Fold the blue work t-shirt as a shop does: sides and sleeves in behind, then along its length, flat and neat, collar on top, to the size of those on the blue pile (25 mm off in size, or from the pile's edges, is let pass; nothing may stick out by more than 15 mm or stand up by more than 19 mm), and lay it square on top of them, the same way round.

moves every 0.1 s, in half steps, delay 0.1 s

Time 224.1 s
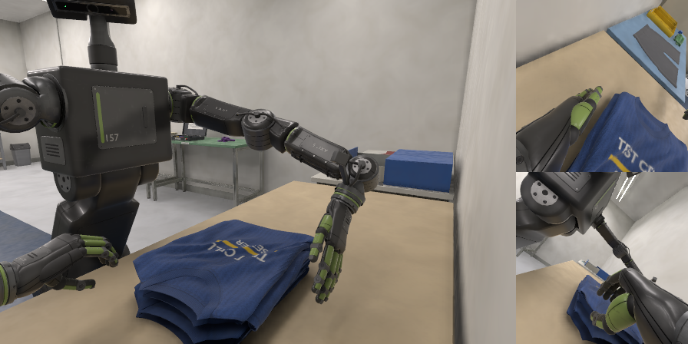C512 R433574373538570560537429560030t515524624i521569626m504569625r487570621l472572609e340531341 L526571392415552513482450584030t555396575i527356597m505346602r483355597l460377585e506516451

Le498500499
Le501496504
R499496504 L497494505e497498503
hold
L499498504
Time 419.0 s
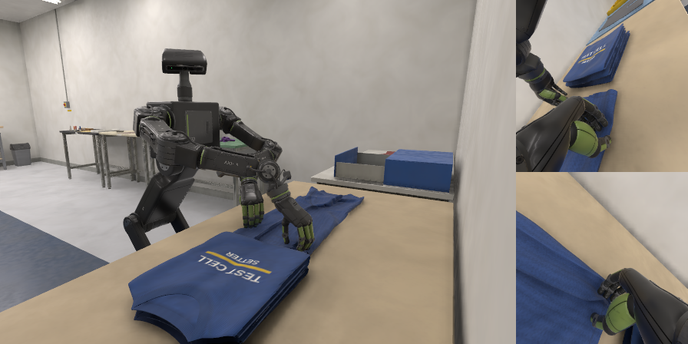C512 R533596452490599505588511454034t515523625i521572625m504571626r487572621l472573609e442530470 L496598492501600491486509599015t515468625i521438624m503439625r488438622l473436609e518550593

R502500501t500505500i500496500m500494500r500495500l500495500 Lt500499500i500500501m501500500
R502500501t500505500i500496500m500495500r500495500l500495500
R504500501t500505500i500496500m500495500r500495500l500495500
R506498499t500504500i500496500m500495500r500495500l500495500
R506498499500500502500t500505500i500496500m500495500r500495500l501495500
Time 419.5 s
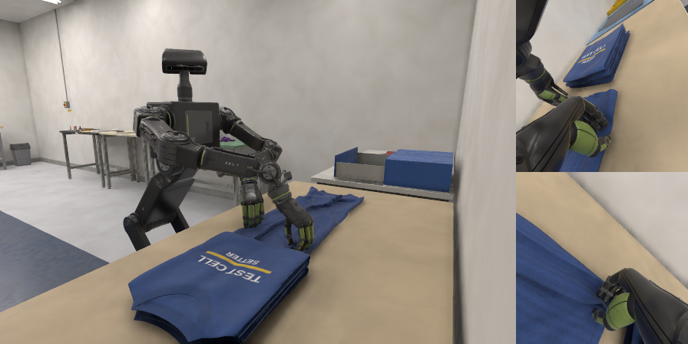C512 R535596452490599505588511454016t515531625i521564625m504561625r487562621l472564609e443530470 L496598492501600491486509599014t515467625i521439625m504439625r488438622l473436609e518550593

R506498500t500505500i500497501m500495500r500495500l501495500
R504498499500500502500t500505500i500497501m500495500r500495500l500495500
R504498499501500504500t500506499i500496500m500495500r500495500l500495500
R506498500503500503500t500506500i500495500m500495500r500495500l500495500
R504498501503500503500t500506500i500495500m500495500r500495500l500495500
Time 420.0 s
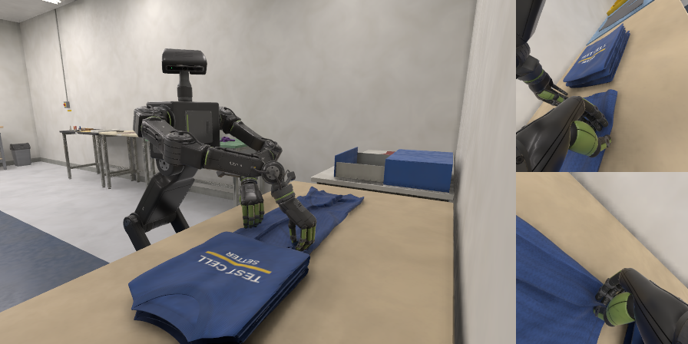C512 R536596451488599507588514454003t515538625i521557625m504553625r487554622l472556609e447530473 L496598492502600491486509599014t515467625i521439625m504439625r488438622l473436609e518550593

R502498501501500504500t500505500i500495500m500495500r500495500l500495500
R504498499501500504500t500508499i500495500m500495500r500495500l500495500
Ri500494500m500495500r500496500l500496500 Lm499500501
Rt500503499i500494499r500497500
Rt500512496i499494498m500496498 L499500502i501501501
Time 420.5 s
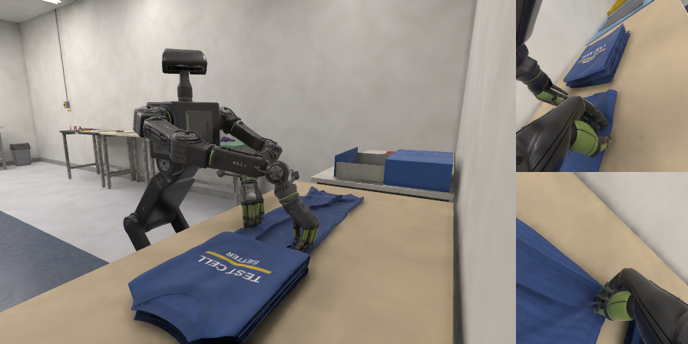C512 R537596451485599508587517454000t515538626i521552626m504549627r487548622l472550609e450530476 L496598492502600491486509599014t515467625i521438625m504439625r488438622l473436609e518550593

R498500500t502526491i498488495m501493496 Li501501500m500499500
Rt503537483i498483492m501491494
Rt504539482i498480491m501490494
R499498502
Rt504537482
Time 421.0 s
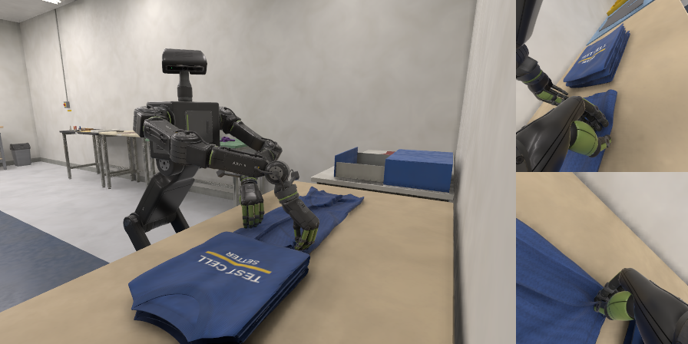C512 R537596450485599508587517454000t516542625i522553626m502548626r487547622l472549609e450530476 L496598492502600491486509599014t515467625i522439626m504438625r488438622l473436609e518550593

Li499500500
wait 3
R500494502500502498500
R500490502497502497500 Lm501500501
R500488502497500495500
R502486500496500493500
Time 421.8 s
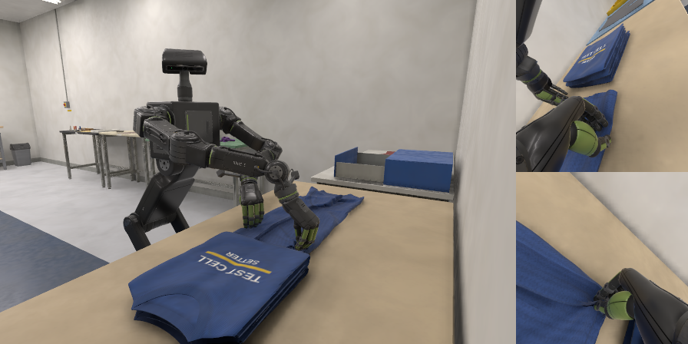C512 R537596450486599507587515453000t516542625i523553627m502548625r487547622l472549609e449530475 L496598492501600491486509599014t515467625i521439626m504439625r488438622l473436609e518550593

R504482499496502491500 Lm500499500
R501480498493502489500
R502480500493500489500e488490486
R502482500496500491500e491488490
R502482501496502493500
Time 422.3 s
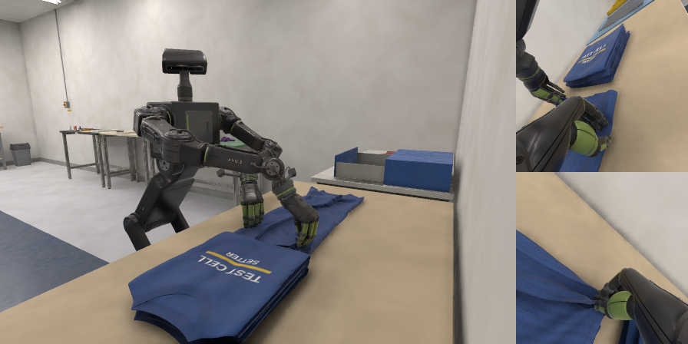C512 R539591449496600502588505452000t516542625i523553627m502548625r487547622l472549609e444528471 L496598492502600491486509599014t515467625i521439626m504439625r488438622l473436609e518550593

R500486500497502495500
R502490500499500494500
R502494501499500496500
R499496502
R499496502 Li501500499
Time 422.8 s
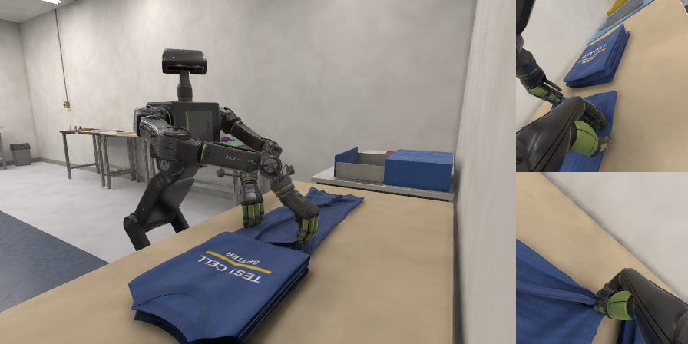C512 R540589448500600500587500451000t516542625i523553627m502548625r487547622l472549609e443527469 L496598492502600491486509599014t515467625i521439626m504438625r488438622l473436609e518550593

hold
Lm499500500
Lt500501500i500501500
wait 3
Li499501500
Lm501499501
R499496502
R500494502498500499500
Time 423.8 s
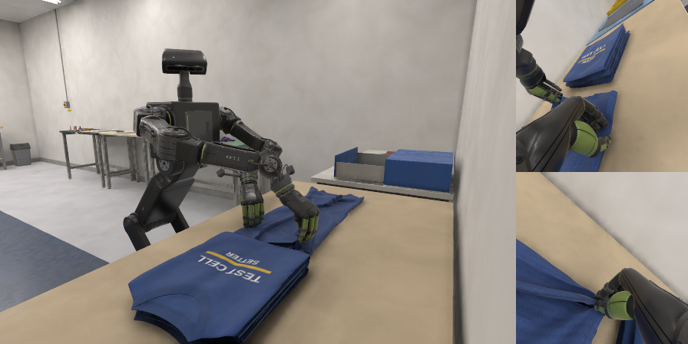C512 R540589448500600500587500451000t516542625i523553627m502548625r487547622l472549609e443527470 L496598492502600491486509599014t515468625i521439625m504439625r488438622l473436609e518550593

R502490501497500497500
R502488501
R502488500499500496500
R502486500497500495500 Li501500501
R502486500497500495500
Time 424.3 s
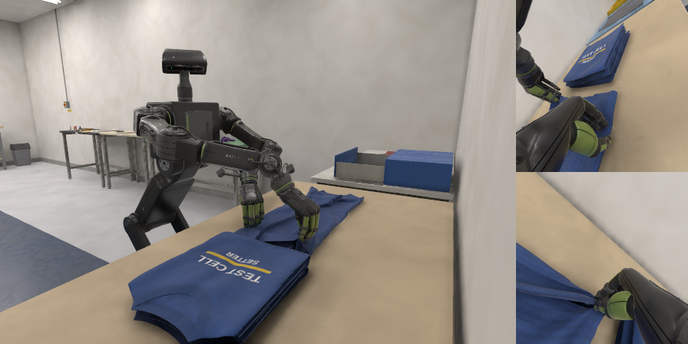C512 R540587448503600499587497451000t516542625i523553627m502548625r487547622l472549609e442526469 L496598492502600491486509599014t515468625i521439625m504438625r488438622l473436609e518550593

R502488500 Lm499500500
R502490501497500497500 Lm499500500
R502492501
R500494502500500498500 Li500501499m501501500
hold
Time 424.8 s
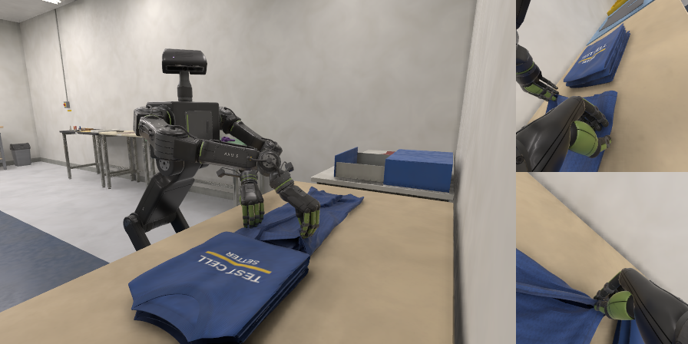C512 R541585447506600496587493452000t516542625i523553627m502548625r487547622l472549609e441526468 L496598492502600491486509599015t515468625i521438626m503438625r488438622l473436609e518550593

R499498502
hold
hold
Li499501500
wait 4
Li500500499
Lm499500500
hold
Li501500500
hold
hold
Lm501501500
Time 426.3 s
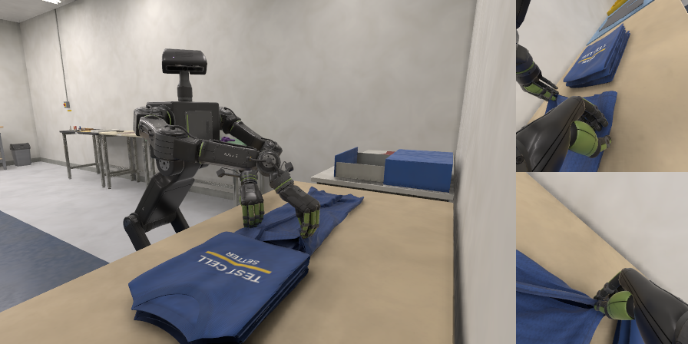C512 R541585447506600497587493451000t516542625i523553627m502548625r487547622l472549609e441526468 L496598492502600491486509599015t515468625i521438625m504439625r488438622l473436609e518550593

hold
Rm502497497r500504500l500503500
Rm500507500r501506500l499505500 Li500501501
Rm501507500r501506500l499505500 Li499501501
Rm501507500r501506500l500506500
Rm502507500r501506500l499507501
Ri496478490m501507499r500506500l499508501
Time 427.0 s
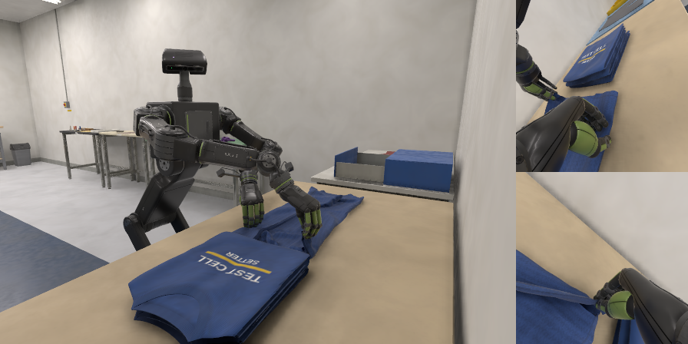C512 R541585447506600497587493451000t513547624i523554627m503559626r489556621l471557610e441526468 L496598492502600491486509599014t515468625i521439626m504439625r488438622l473436609e518550593

Rm501507499r500506499l500508500
Rm500507499r500506499l501508500 Li500500499m500499500
Rm500508499r500507500l501509500
Rm500506500r499509501l501510500 Li500499499
Rr499509501l501509499
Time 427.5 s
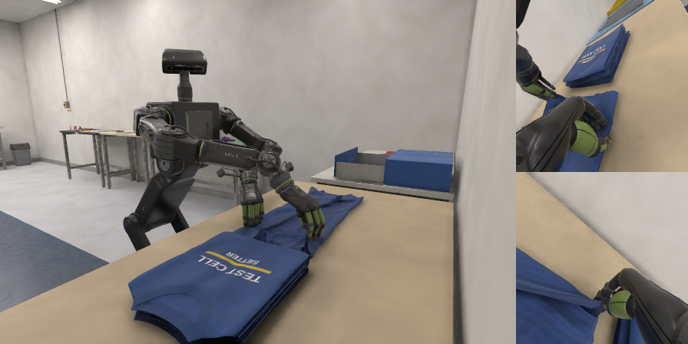C512 R541585447506600497587493452000t508556620i522551626m504572625r488565621l472569610e441526468 L496598492502600491486509599014t515468625i521439625m504439625r488438622l473436609e518550593

Rr499508500l501505499
Li501500501
hold
hold
hold
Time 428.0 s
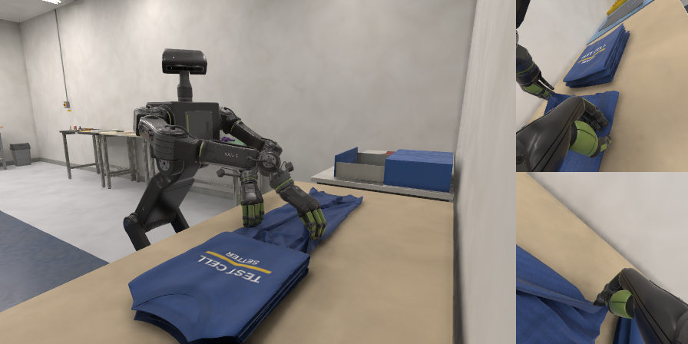C512 R541585447506600497587493451000t509566615i520542622m504576626r487574621l473576609e441526468 L496598492501600491486509599014t515468625i521439626m504439625r488438622l473436609e518550593

Lm499499501
hold
Lt500500499
Li499500500m500499501
hold
Lt500500501
R502492501 Lt500500501
R506484500498500499500
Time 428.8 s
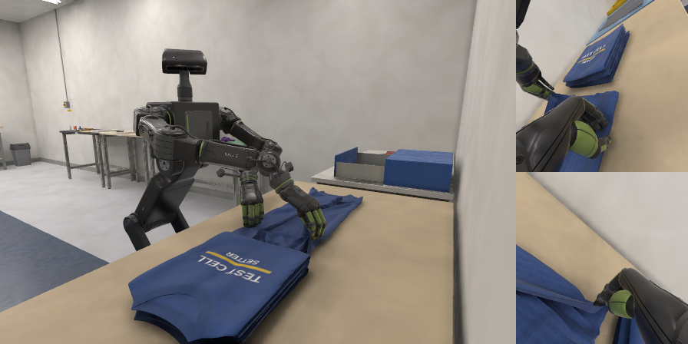C512 R541585447506600497587493451000t509566615i520542622m504576626r487574621l473576609e441526468 L496598492502600491486509599014t515468624i521439626m504439625r488438622l473436609e518550593

R510474500497500497500
R512470499497500495500 Lm501498501
R510470500497500495500
R507472502496500493500 Li500500499
R499480504499500496500
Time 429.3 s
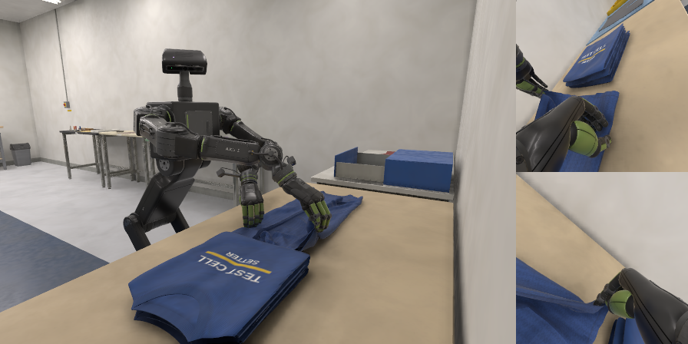C512 R544579447510599494587488452000t509566615i520542622m504576626r487574621l473576609e442524468 L496598492502600491486509599014t515468625i521439626m504439625r488438622l473436609e518550593

R489492507503500503500
R478502512504500507500 Li501500500
R467506516504500509500
R463510515505500511500 Lm499498501
R465512517505498511500
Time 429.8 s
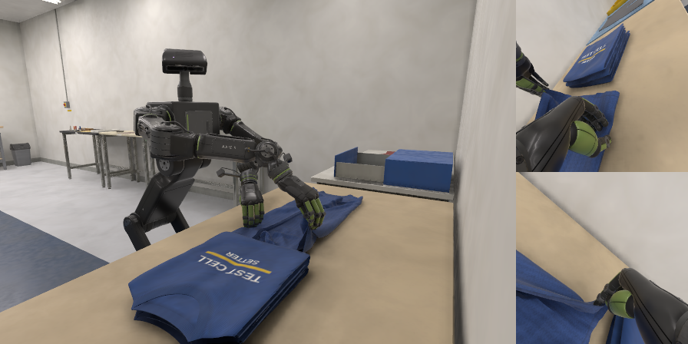C512 R539579449506600497587493451000t509566615i520542622m504576626r487574621l473576609e439523466 L496598492502600491486509599014t515468625i522438625m505439625r488438622l473436609e518550593

R471516516504498509500
R474518513506500509500e497500497 Li500500501
R476522510507502511500 Li499500501
R478522510504500509500
R480526511504500509500 Lm500498500
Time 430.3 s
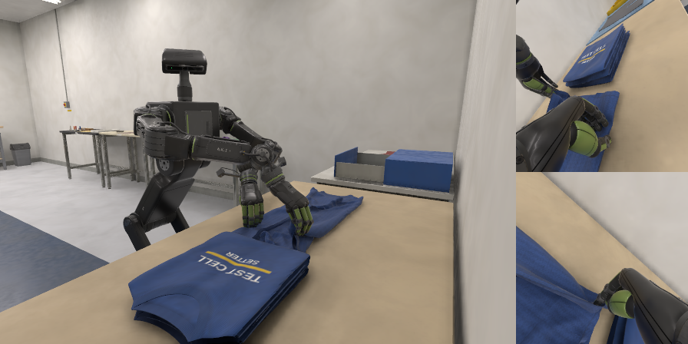C512 R531584452496600502587504451000t509566615i520542622m504576626r487574621l473576609e435524464 L496598492501600491486509599014t515468625i521438626m504439625r488438622l473436609e518550593

R482526509504500509500
R484526508504500509500
R487522507504500507500
R491516506
R493510504501500504500 Li500501499m500499501
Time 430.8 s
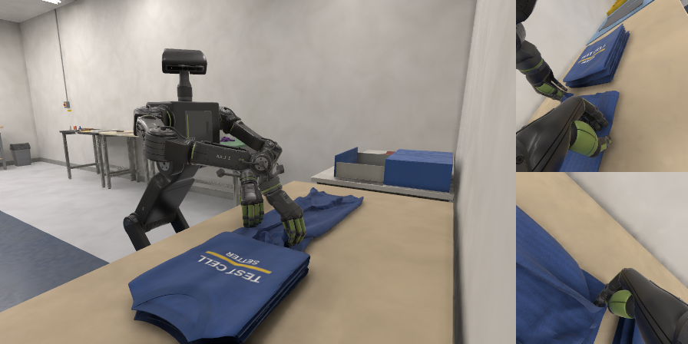C512 R527592454489599506587512452000t509566615i520542622m504576626r487574621l473576609e435527465 L496598492501600491486509599014t515468625i521438626m504438625r488438622l473436609e518550593

R495506503
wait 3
Li501500500
Lt500500499
Lm501499501
hold
hold
Lt500499500i499501500m499500500r500506500l500505500
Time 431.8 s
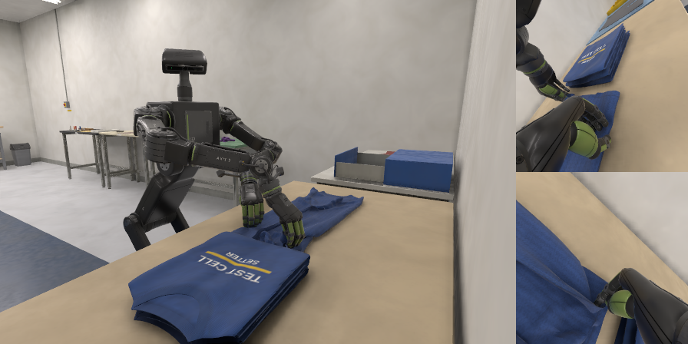C512 R526593454488599506586514452000t509566615i520542622m504576626r487574621l473576609e435527465 L496598492502600491486509599014t515468624i522439625m505439625r488438622l473436609e518550593

Lt500494498i499503499m499502499
Lt501489497i499505498m500503499
Lt501490497i500505498
hold
Lt500498500i500501500
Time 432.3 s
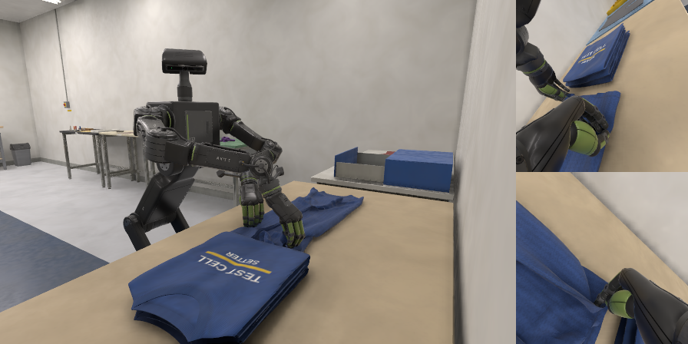C512 R526593454488599506586514452000t509566615i520542622m504576626r487574621l473576609e435527465 L496598492502600491486509599000t516457621i521444623m504442624r488444622l473441609e518550593

Lt500501501l500501500
Rt508486505i500510501m500487499r500491500l500491500 Lt499504502i500499501r500501500
R499500502t504446509i500535502m500493500r500498500l500498500 Lt499505502l500502500
Rt509446509i501540502m500493499 Lt499505502i500499501m500500501r500502500
Rt515453507i499540502 Li500499501
Rt509483500i499514500m500502499r500501500 Lt500503501l500501500
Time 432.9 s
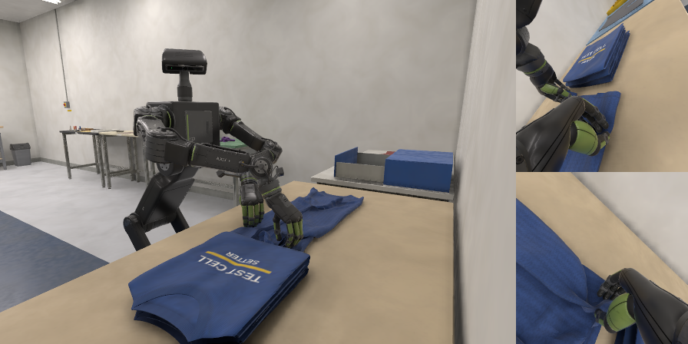C512 R526594454488599506586514452041t517517624i521578623m504568625r487572621l473574609e435527465 L496598492502600491486509599005t515462623i521443625m504442625r488445622l472443609e518550593

Rt499503501i500496502m500503500 Lr500501500l500501500
Rt495508501i501490502m500503500 Lr500501500
R497496503t496507501i501492501 Ll500501500
R495494505t498504500m500501500
R495490505 Lt500501500
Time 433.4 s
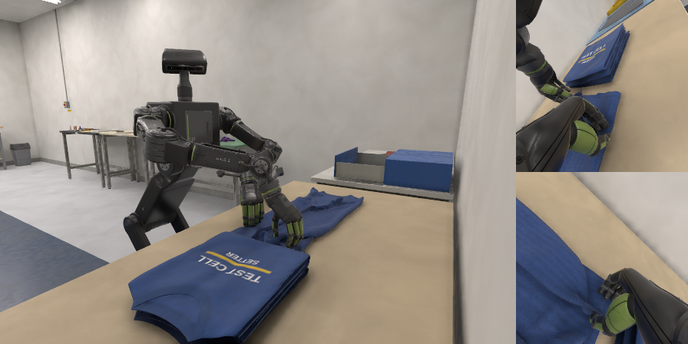C512 R526593454488599506587514452035t516521624i521572625m504571625r487572621l473574609e435527465 L496598492502600491486509599006t515464624i521442625m504442625r488447622l472445609e518550593

R497486505
R497482505500500498500
R497482503499500496500
R496488501
hold
